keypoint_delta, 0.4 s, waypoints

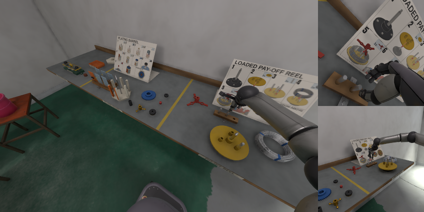R 418 463 398, -1 100 0, 73 1 69, 24, tips 12 21 105, 20 58 105, 6 58 106, -8 34 55. Base. Head 32 48. Camera 549, 0 74 67, 100 0 0

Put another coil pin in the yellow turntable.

R500520499498500497504500504t500500500m500500500r500500500 B500500500
